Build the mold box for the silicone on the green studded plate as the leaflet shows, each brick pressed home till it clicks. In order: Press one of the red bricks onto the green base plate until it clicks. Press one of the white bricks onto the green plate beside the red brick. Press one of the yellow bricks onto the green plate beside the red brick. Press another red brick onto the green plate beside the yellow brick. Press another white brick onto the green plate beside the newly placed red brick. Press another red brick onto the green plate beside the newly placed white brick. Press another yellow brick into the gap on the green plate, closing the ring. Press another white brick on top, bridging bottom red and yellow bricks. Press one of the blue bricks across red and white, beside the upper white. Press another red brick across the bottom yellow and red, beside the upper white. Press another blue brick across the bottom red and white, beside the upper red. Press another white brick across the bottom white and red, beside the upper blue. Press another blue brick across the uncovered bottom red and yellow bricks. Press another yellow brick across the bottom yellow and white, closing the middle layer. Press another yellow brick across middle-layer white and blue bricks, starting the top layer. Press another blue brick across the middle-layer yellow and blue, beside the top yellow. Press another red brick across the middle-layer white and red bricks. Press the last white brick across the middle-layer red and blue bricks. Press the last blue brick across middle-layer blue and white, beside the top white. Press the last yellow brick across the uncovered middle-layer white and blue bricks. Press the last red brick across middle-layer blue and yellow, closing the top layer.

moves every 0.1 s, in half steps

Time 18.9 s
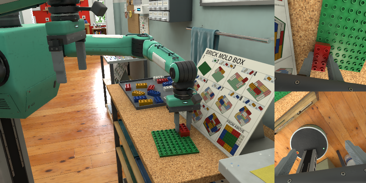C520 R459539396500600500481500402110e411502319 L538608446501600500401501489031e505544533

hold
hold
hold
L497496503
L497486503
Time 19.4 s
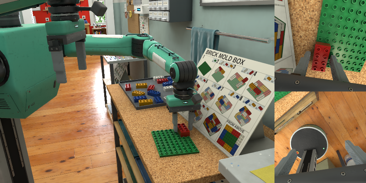C520 R459539396500600500481500402110e411502319 L538608446501600500401501489045e505544533

L498470501
L497456505500498500500
L495450513500496500500
L488454530500488500500
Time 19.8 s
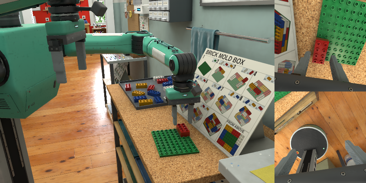C520 R459539396500600500481500402110e411502319 L537600447501600500401501487045e505541535

L482464549500478500500
Re504502501 L474476570500470502500e494486566
L473484584500464502500
L476492597500462500500
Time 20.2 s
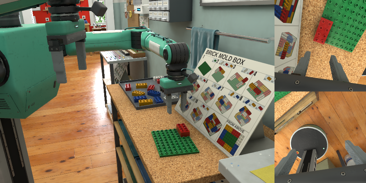C520 R459539396500600500481500402110e411503319 L533594460501600500405501468045e503537549

L480498606502462500500
L487500610501460502500
R498498501 L493498610500460502500e469498593
L500498609500460500500e463494590
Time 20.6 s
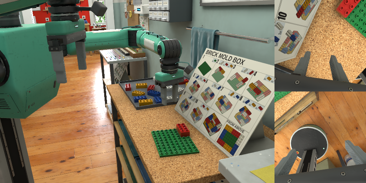C520 R459539396500600500481500402110e411503319 L530594482500600500418500442045e497538570

L503498610500462500500e458498584
L508500609502462500500e458502578
L512500608502460500500e455502571
L517498607500460500500e454500567
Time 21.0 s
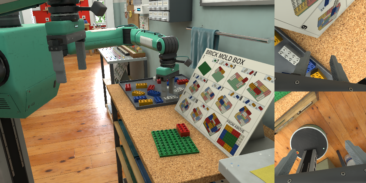C520 R459539396500600500481500402110e411503319 L532594503501600500435501424045e488537587

L519498608500462500500e453500563
L519500608500462500500e455502557
L519502606500460500500e456502551
L519504606500460500500
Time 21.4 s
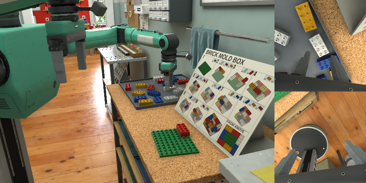C520 R459539396500600500481500402110e411503319 L536594528500600500463500407045e477537600

L519506606502460500500
L516508601502462500500
L514508594500462500500
L510508583500462500500
